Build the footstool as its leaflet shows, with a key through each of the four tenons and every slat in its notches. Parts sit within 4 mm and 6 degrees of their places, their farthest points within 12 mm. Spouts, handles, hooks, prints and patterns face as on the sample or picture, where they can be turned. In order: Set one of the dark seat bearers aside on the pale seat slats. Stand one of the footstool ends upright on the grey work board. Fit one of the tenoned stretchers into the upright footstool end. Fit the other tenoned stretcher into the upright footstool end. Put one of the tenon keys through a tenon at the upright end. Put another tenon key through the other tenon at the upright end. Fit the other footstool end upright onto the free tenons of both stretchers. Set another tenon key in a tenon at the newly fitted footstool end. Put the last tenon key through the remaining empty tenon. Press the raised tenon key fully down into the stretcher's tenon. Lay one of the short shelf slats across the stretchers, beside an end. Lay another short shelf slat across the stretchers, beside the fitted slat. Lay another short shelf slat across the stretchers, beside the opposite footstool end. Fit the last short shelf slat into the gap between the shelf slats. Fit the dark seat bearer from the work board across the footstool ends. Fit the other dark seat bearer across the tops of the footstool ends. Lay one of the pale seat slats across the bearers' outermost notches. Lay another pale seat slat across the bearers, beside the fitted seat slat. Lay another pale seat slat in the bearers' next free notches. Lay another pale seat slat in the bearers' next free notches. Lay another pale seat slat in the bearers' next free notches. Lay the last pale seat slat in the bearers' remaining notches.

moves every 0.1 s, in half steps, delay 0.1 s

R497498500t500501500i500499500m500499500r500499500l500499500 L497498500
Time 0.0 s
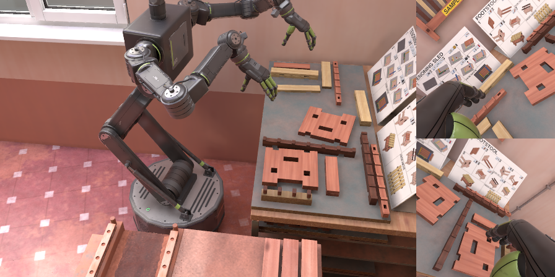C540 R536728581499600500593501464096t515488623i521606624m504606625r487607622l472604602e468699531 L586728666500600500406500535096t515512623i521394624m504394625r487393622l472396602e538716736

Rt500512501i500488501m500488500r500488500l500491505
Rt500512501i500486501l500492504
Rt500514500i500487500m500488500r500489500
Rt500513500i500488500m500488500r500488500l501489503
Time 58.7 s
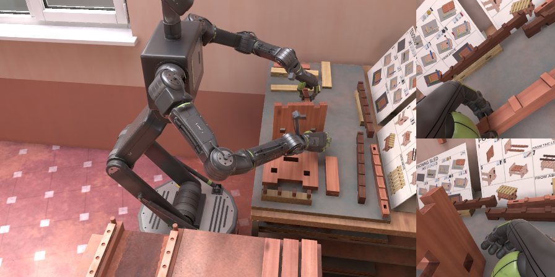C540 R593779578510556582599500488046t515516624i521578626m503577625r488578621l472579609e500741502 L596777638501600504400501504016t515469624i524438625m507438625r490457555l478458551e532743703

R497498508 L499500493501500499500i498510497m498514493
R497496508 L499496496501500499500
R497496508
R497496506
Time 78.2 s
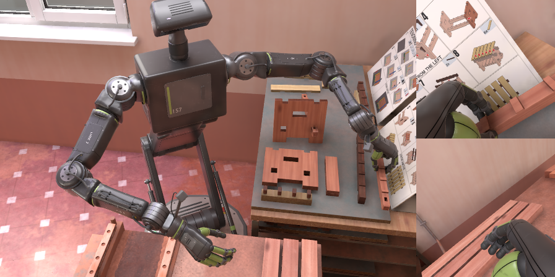C540 R503764442577555533539500408046t516517625i521577626m503577625r488578621l472579609e388735484 L645778530501600501401501515016t515469624i525438626m507437625r490458557l478459552e597717606

hold
L497494500
L490486498500504500500
L479476495500506500500
L462458492500510500500
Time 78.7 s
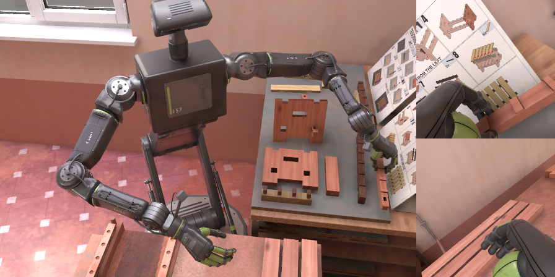C540 R503764442577555533539500408046t516517625i521577626m503577625r488578621l472579609e389735484 L643777529501600501401501517016t515469624i525438626m507437625r490458556l478458551e597717606

L447442488499516501500
L432430484499520501500
L424424481499522501500
L420424480500524500500
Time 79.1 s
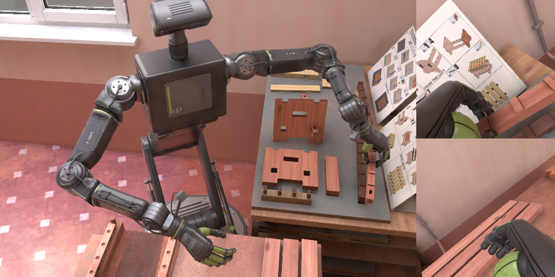C540 R503764442577555533539500408046t516517625i521577626m503577625r488578621l472579609e388735484 L631765526500600500404500529016t515469624i525438626m507437625r490458556l478458551e597711609

L418426478500526500500
L417428477499526501500
L417430477499526501500
L414432477499526501500t504476491r500499500e506514477
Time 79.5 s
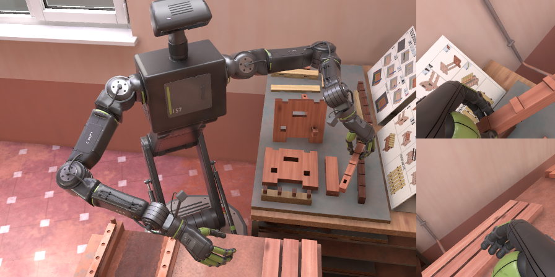C540 R503764442577555533539500408046t516517625i521577626m503577625r488578621l472579609e389735484 L614750520500600499412500547016t515469624i525438626m507437625r490458556l478458551e597708610

L414434477499526501500e506524463
L411436477499528501500
L410442475500528503500
L417448477499524501500
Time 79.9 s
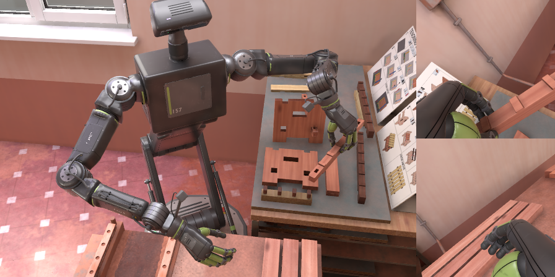C540 R503764442577555533539500408046t516517625i521577626m503577625r488578621l472579609e389735484 L595736515499600498423500564016t516469624i525438626m507437625r490457556l478458551e599713602

L428456480499522501500
L445468486499516501500e501504455
L465480492501510501500e502490473
L483490497
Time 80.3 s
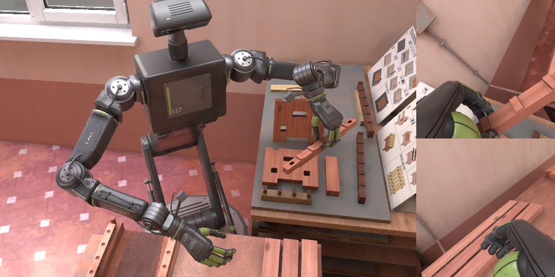C540 R503764442577555533539500408046t516517625i521577626m503577625r488578621l472579609e389735484 L581728511498600498433500574016t516469624i525438626m507437625r490457556l478458551e599717589

L494496500500502500500
hold
hold
hold
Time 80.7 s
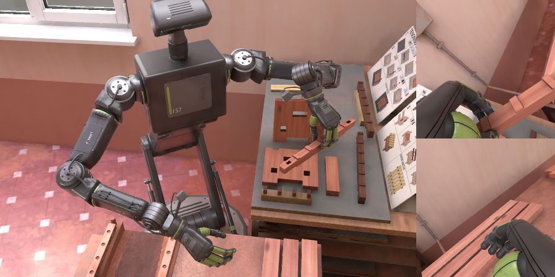C540 R503764442577555533539500408046t516517625i521577626m503577625r488578621l472579609e389735484 L580728510498600498434500575016t516469624i525438626m507437625r490457556l478458551e599716588

hold
hold
L499498501
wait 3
L497496503 B499500503
B496500510
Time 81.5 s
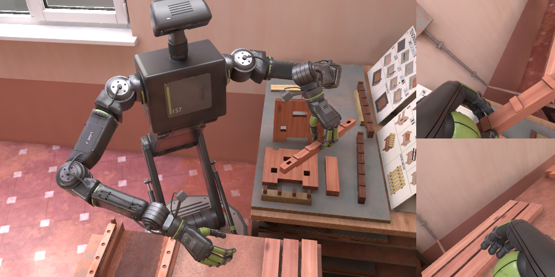C540 R503764442577555533539500408046t516517625i521577626m503577625r488578621l472579609e389735484 L580728510498600498434500575016t516469624i525438626m507437625r490457556l478458551e599716588

B491501522
B486501534
B482501544
B478502553
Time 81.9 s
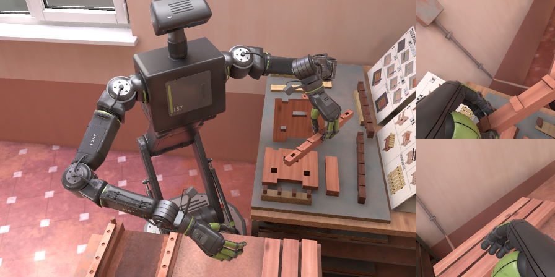C540 R512764449574555539546500411046t516517625i521577626m503577625r488578621l472579609e393735483 L584728524498600498428499570016t516469624i525438626m507437625r490457556l478458551e597716600

B475502561
B472501568
B470501573
B469501576
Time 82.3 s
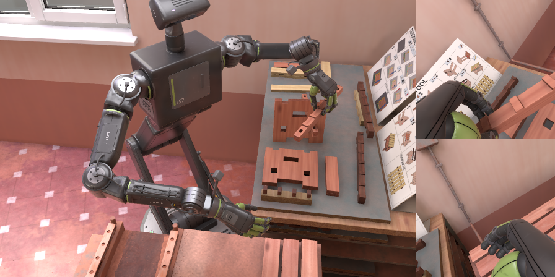C540 R533764472565555552562500422046t516517625i521577626m503577625r488578621l472579609e408735481 L589728558498600498416499555016t516469624i525438626m507437625r490457556l478458551e588716633

B468501577
B468501577
B469501576
B471501572
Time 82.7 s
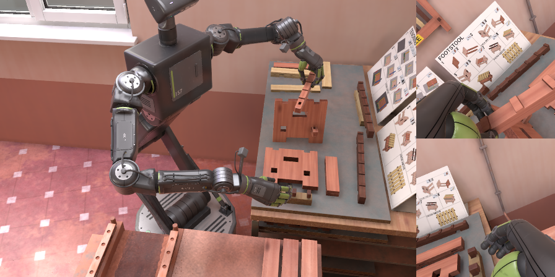C540 R551764503551555566579500438046t516517625i521577626m503577625r488578621l472579609e428735483 L585728601499600497406500534016t516469624i525438626m507437625r490457556l478458551e567716673

B473501566
Li497514495 B476501559
B479501551
B483501542
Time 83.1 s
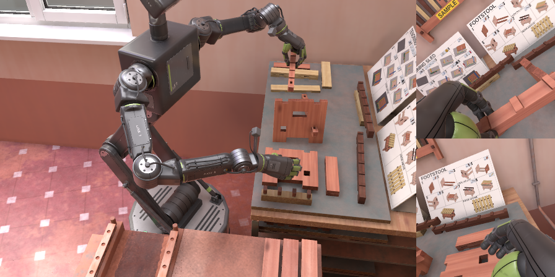C540 R560764532538555574589500455046t516517625i521577626m503577625r488578621l472579609e444735489 L574728634499600497401500515016t516469624i524437626m507437625r490457556l478458551e542716702

B487501531
L499498499 B492501520
B497501509
hold
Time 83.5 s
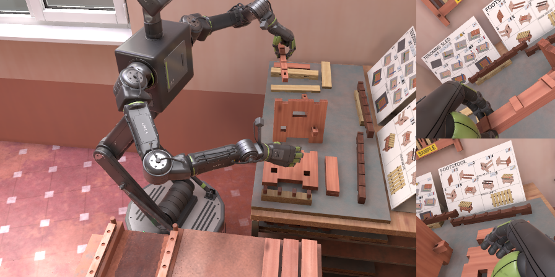C540 R562764545531555577593500462046t516517625i521577626m503577625r488578621l472579609e452735493 L568728648500600497400500506016t516469624i524437626m507437625r490457556l478458551e527716715

hold
hold
hold
hold
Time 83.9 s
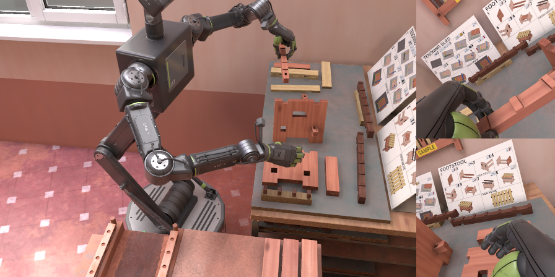C540 R562764544531555577593500462046t516517625i521577626m503577625r488578621l472579609e452735493 L569728647499600497400499506016t516469624i524437626m507437625r490457556l478458551e527716716

hold
hold
hold
hold
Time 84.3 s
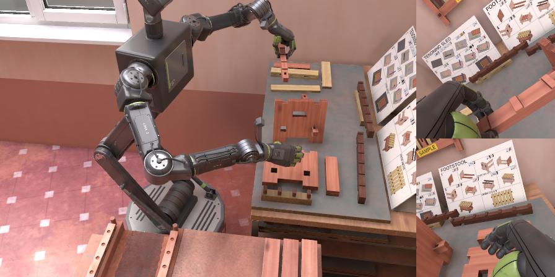C540 R562764544531555577593500462046t516517625i521577626m503577625r488578621l472579609e452735493 L568728648499600497400500506016t516469624i524437626m507437625r490457556l478458551e527716716

R497498511500498500500 L496508498
R498498524497496500500 L496526498
R498502547493492501500 L496552498
R500506566493488501500 L496572498
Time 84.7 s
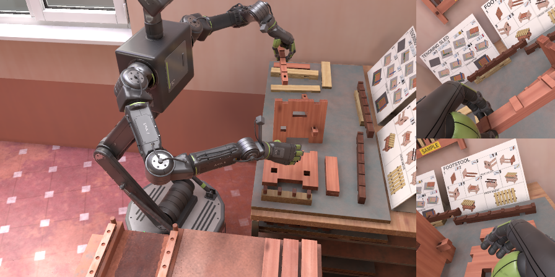C540 R562764548529557577593500464046t516517625i521577626m503577625r488578621l472579609e453735493 L568733647499600497400500506016t516469624i524437626m507437625r490457556l478458551e526717717

R501514582491486503500 L496592498
R501520591489486503500 L497602500
R501524593489486500500 L497606497
R501528588490486501500 L497606497
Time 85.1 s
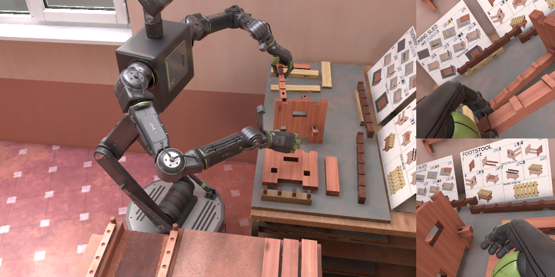C540 R562768566520563575597499475046t516517625i521577626m503577625r488578621l472579609e460738499 L568754647499600498400500506016t516469624i524437626m507437625r490457556l478458551e520720721

R501532576492486500500e540514536 L496596498497500500500
R500530564492488500500 L496582498
R498524541 L496558498
R497516523497496500500 L496534496
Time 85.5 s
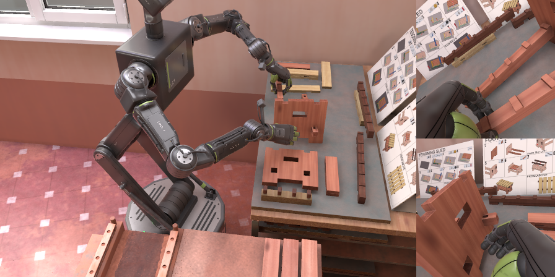C540 R563776582513568573599498484046t516517625i521577626m503577625r488578621l472579609e469742506 L568775647499600497400499506016t516469624i524437626m507437625r490457556l478458551e516724723

R497506508 L497512497
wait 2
L497496500
R497498500
L497498497
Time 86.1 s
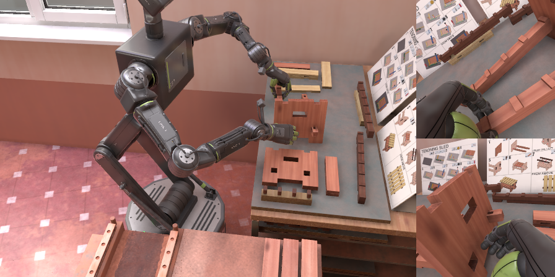C540 R563777584512568572599498485046t516517625i521577626m503577625r488578621l472579609e470743508 L568778647500600497400500506016t516469624i524437626m507437625r490457556l478458551e516726722

R497498500 L499498496
R499500501500502500500 L500500492497500500500
R500500503 L502504487494502500500
R498500504 L502506484493502498500
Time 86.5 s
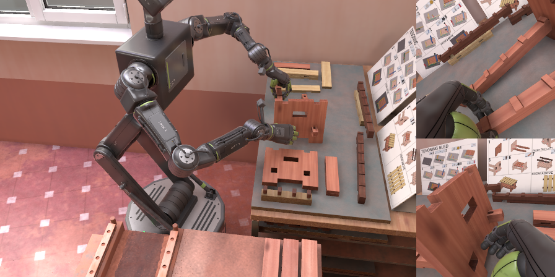C540 R563778584512568572599498485046t516517625i521577626m503577625r488578621l472579609e470744509 L568779646499600496400500506016t516469624i524437626m507437625r490457556l478458551e516727722

R498498504501502499500 L502506482493502498500
R500498503 L502506482494500500500
R500498503 L500506483494500500500
L500504486494502500500
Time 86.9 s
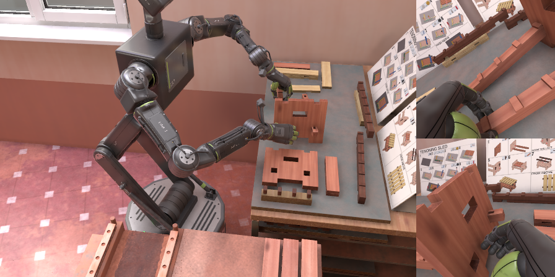C540 R563778585513568572599498484046t515517625i521577626m503577625r488578621l472579609e470745510 L569781642500600491400500508016t516469624i524437626m507437625r490457556l478458551e516730720

L500502489496502498500
Lt502476491
hold
L499496499
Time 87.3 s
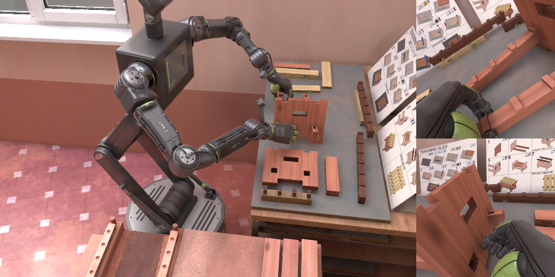C540 R563778585513568572599498484046t515517625i521577626m503577625r488578621l472579609e470745510 L570782640500599488400501509016t516469624i524437626m507437625r490457556l478458551e516731720

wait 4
R499498499
hold
hold
hold
L500496500499500501500
hold
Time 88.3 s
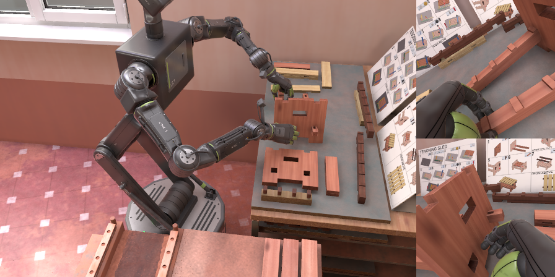C540 R564778585513568572599498483046t515517625i521577626m503577625r488578621l472579609e470745510 L570782640500599488400501509016t515469624i524438626m507437625r490457556l478458551e517731719

L500496497
L499496493
L497494491
R497496500499502501500 L497494491
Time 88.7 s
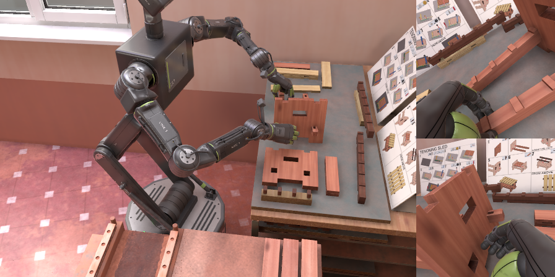C540 R564778585513568572599498483046t515517625i521577626m503577625r488578621l472579609e470745510 L570782639499599487400500508016t515469624i524438626m507437625r490457556l478458551e517732719

L497496491
R497496503 L496496490
R498498504 L496496490
R497498506497500500500 L496496487497502500500
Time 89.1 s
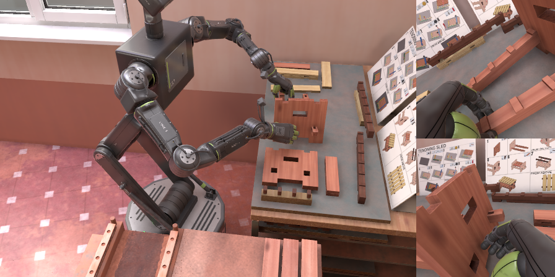C540 R564778586514568572598499483046t515517624i521577626m503577625r488578621l472579609e470745510 L570782638499599488400500508016t515469624i524438626m506437625r490457556l478458551e518733718

R497500508 L496496487
R497500511t502499500 L495496489
R497500511500502500500
Rt503499500
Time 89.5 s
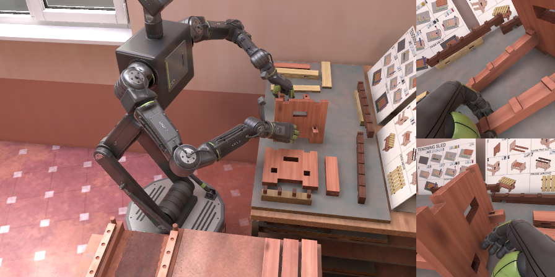C540 R564778586514570571598499482046t513517624i521578626m503577625r488578621l472579609e471745510 L570782637499599487400500508016t513469624i523438626m506437625r490457556l478458551e518734717

R496500510500500500500 Lt506476492
R496500510t504499500
Ri500499499
L496496493
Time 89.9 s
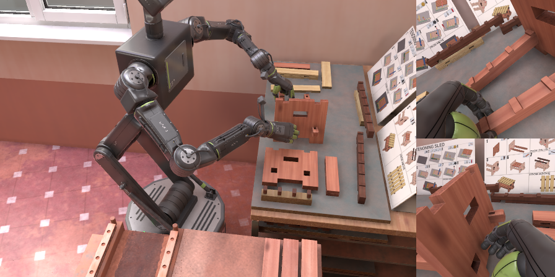C540 R564777586514570570598499481046t513517624i521578626m503577625r488578621l472579609e471745511 L570782637499599487400500508016t514469624i523438626m506437625r490457556l478458551e518734717

Rt505498501i500499500
hold
Rt505498501
Lt506475491
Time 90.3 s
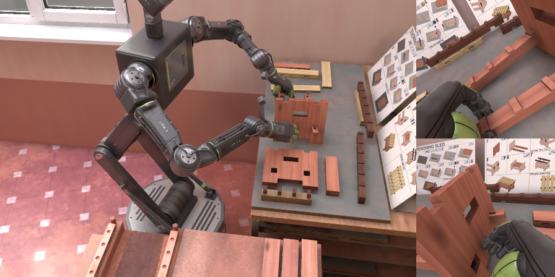C540 R564778586514570570598499481046t514517624i521577625m503577625r488578621l472579609e471745511 L570782637499599487400500509016t514469625i523438626m506437625r490457556l478458551e518734717

Rt505499500 L495496491t508464483i497520492m499516493
R496500507t506499500i501500500 L495496489t508462482m499517492
L495496486t508461481i497522491m499518492e507502493
R496500504i501501500 L495496483497500500500
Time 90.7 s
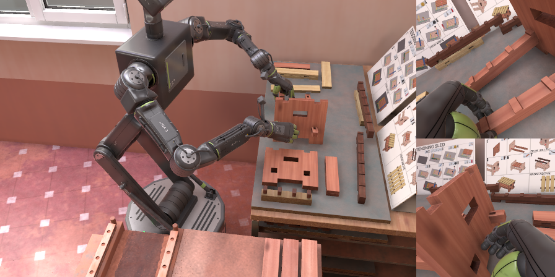C540 R564778586514570570598498481046t514516624i521576625m503577625r488578621l472579609e471745511 L570782636499599487400500509016t514468624i523438626m506437625r490457556l478458551e518734717

L496496482t508462481
Rt505499501 L495498480496502501500
R496498507 L495500480494502500500
Rt506500501i500502501 L495502477493502501500
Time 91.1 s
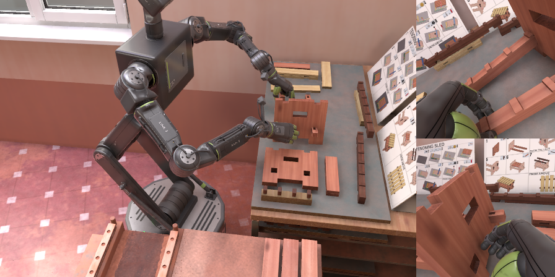C540 R564778585514570570598499481046t515516624i521576625m503577625r488578621l472579609e471745511 L570782634499599486400500508015t514468624i524438626m507438625r490457556l478458551e519735715

L495502477493502501500
L493500476493502501500
Rt505500500 L494498473
Ri500502500 L495496472
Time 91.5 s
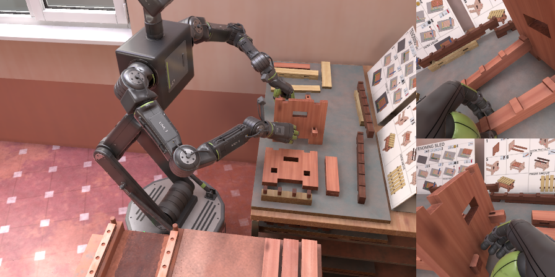C540 R564778585514570570598499482047t516516625i521577626m503577625r488578621l472579609e471745510 L570783631498598482400500509015t514468624i524438626m507437625r490457556l478458551e519737714

L492494469497502500500t509462481m498519491
L492494469
Rt505501499 L492492469
L494494473497500500500
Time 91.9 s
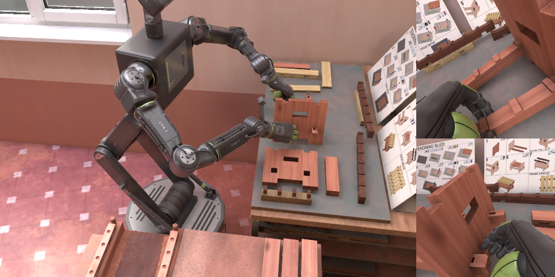C540 R563778585514570570598499481047t515516625i521577626m503577625r488578621l472579609e471745510 L570783626498598482400500509015t513468624i524438625m504437625r490457556l478458551e521740710

Rt504501500 L495494477
L496496484t511461481m501518491
hold
L495496491
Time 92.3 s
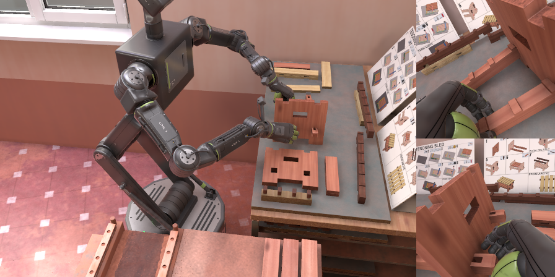C540 R564778585514570570598499481046t515516624i521578626m503577625r488578621l472579609e471745510 L569782623498598481400500508015t513468624i524438625m504437625r490457556l478458551e522742707

hold
Ri501500500
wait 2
R497500508i501499500 Lt512461480
R496500507 L494496494
R496500504t504499500 L496496496
R494496500
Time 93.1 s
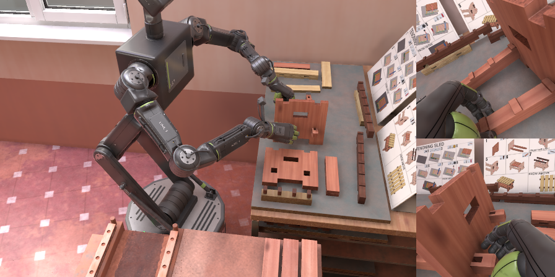C540 R564778585514570570598499482046t516517624i521578626m503577625r488578621l472579609e471745510 L569782623498598481400500509015t513468624i525438626m504437625r490457556l478458551e522742708

R495494491t503499500 L497496497500500500500
R495486480i500499500 L499496499
R494480467t499500500 Li495523490
R492476463t497500500 L499496501
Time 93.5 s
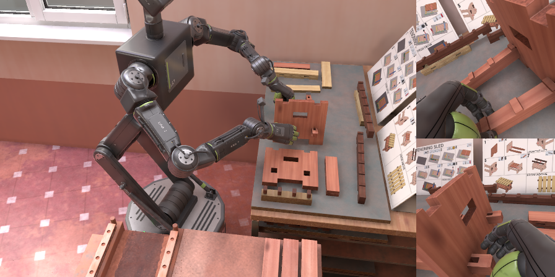C540 R563776582514570570598499482046t519516624i522577626m503577625r488578621l472579609e470744509 L569782623498598481400500509016t515468624i525438626m505438625r490457556l478458551e522742708

R494476462t497500500 L499496501500498500500
R494480470 Lt511461481i499522491
R495486480e495482486
R497492489
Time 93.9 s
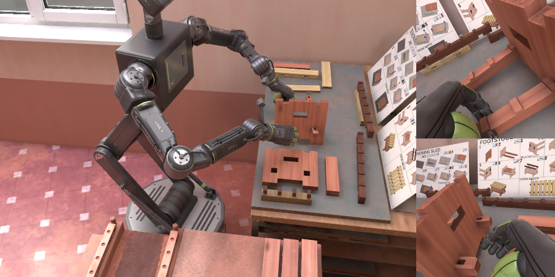C540 R562772575514570570598499482046t516516624i521577626m503577625r488578621l472579609e467740504 L569782623498598481400500509016t516469625i523438626m505438625r490457556l478458551e522742708

R499496496
hold
Lt507461480i495522490
hold
Rt499499500i499502500m501498499
Rt499492501i498510501m501485492r500492498l501498500
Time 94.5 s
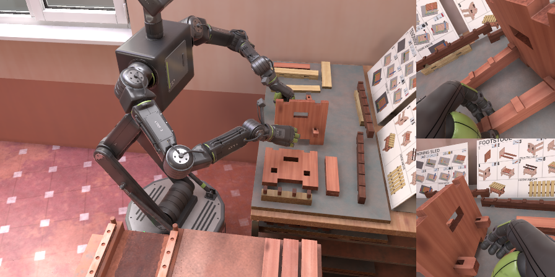C540 R562772574514570570598499482046t516516624i521577626m503577625r488578621l472579609e467739503 L570782623498598481400500509016t517469625i526439625m505438625r490457556l478458551e522742708

Rt500481501i496520500m501474477r501471483l503481495
Rt500476499i495523498m502472461r502464463l506465480
Rt500481497i496517497m502483460r502476456l506465459
Rt500490498m501493479r501492469l502481461
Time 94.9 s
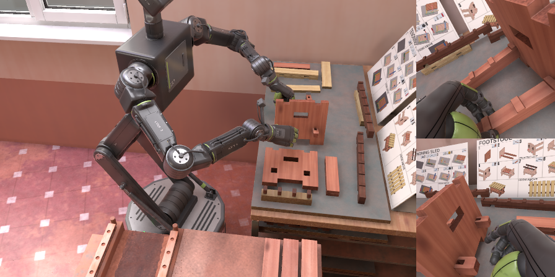C540 R562772574514570570598499482061t515498625i517597626m505550599r489548601l477557602e467739503 L570782623498598481400500508016t517469625i526439625m505438625r490457556l478458551e522742708

Rm500498493 Lt506461481i494523490
Rm500500497
Rr500500498l501500498
Rt500504501i500492502r500500496l500501496
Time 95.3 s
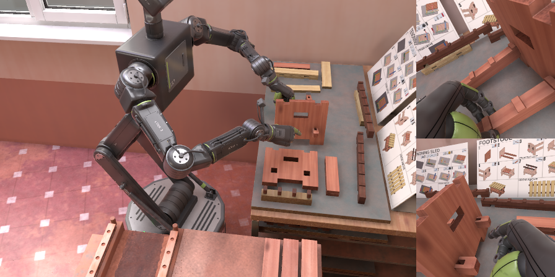C540 R562772574514570570598499482072t515488623i515606624m506543576r490540570l478538563e467739503 L570782623498598481400499508015t518469625i528439625m505438625r490457556l478458551e522742708

R497494489497500500500t500511502i500482502
R498490474494500500500t500513501l500501498 Lt504461481i492523489m501517492
R500486453490500501500t500512500i500489500
R499484432486500503500t500510500i500490500
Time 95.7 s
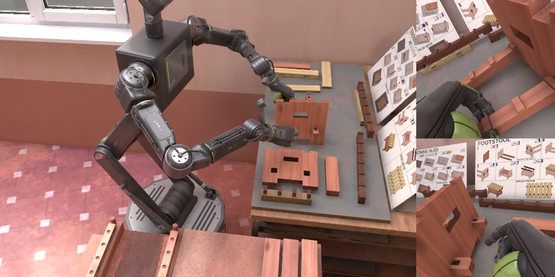C540 R562771570514572568598498482051t515500625i515588626m506543575r490540567l478539560e466737502 L569782623498598481400499508016t518469625i523439625m506438625r490457556l478458551e522742708

R500482414482500504500t500511500i500489500 Li499521492m498516493
R502484404480500505500t500511500i500489500
R502486401477500505500t500510500i500488500
R502490401477500505500t500509500i500494500 Lt504461481i498522491m500517492
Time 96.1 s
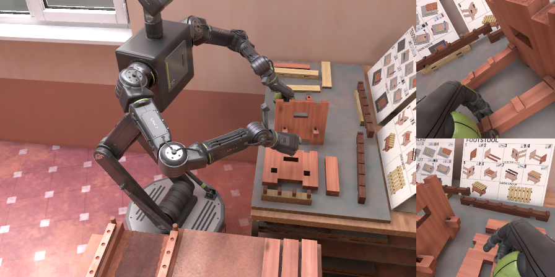C540 R563768551511581557598499482031t515513625i515575626m506543575r490540567l479539560e464730496 L569782623498598481400500509016t517469625i522438626m505438625r490457556l478458551e522742708

R502496401479500504500t500509500i500495500e492472486
R501502400479500504500t500501499i500494499r500501499e495476489
R501506400477500505500t501512497i502483496m500500498r500501498l500500498e499480493
R502508404477500505500t500502499i500497499m500500499r500500499l501500500e503486497
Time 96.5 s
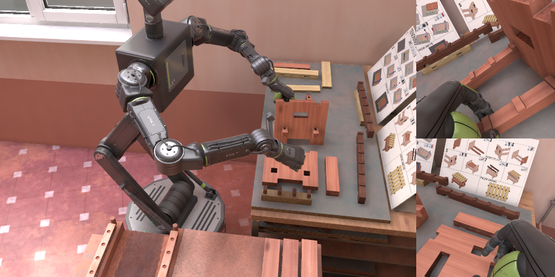C540 R564768528508590543598499482018t515521624i516566625m506543575r490540566l478539560e461724493 L570782623498598481400500508016t518469625i524439626m508438625r490457556l478458551e522742708

R502512412479502504500t501514497i501491497m500500498r500500498l501500499e501490499
R500514425483502502500t499499502i498509502m500500501r500500501l500500501 Lt502461481m498516492
R498514446489500503500
R498510469493500501500
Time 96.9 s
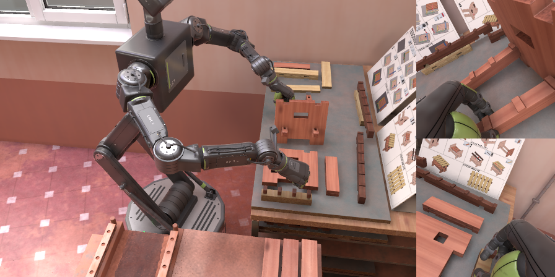C540 R564772510506595530598500482009t515529624i516563624m506543574r490540565l479539559e461721492 L570782623498598481400500508016t518469625i524439626m508438625r490457556l478458551e522742708

R499506487t500498500 L497498500
Ri500501500
hold
hold
hold
